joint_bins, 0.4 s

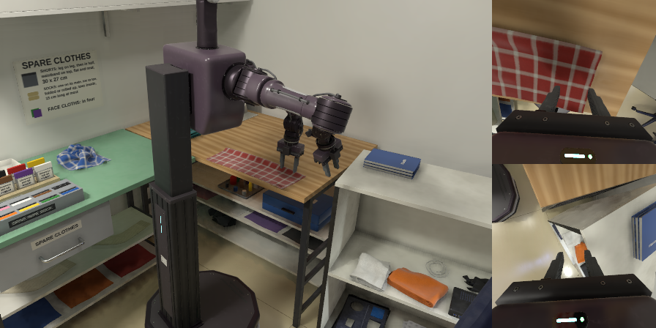R joints 62 87 -83 130 -54 -29 32, 407 -317 967, 40 0 -92, 92 1 40, 40. L joints 78 -2 -109 71 -70 -5 3, 437 -55 863, -1 3 -100, 31 -95 -3, 54. Torso joints 821. Base. Camera -737 -1204 1661, 57 70 -43, 78 -62 2

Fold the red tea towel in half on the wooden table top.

127 131 128 130 133 125 125 92 125 112 123 105 132 135 110 125 128 128 128 128
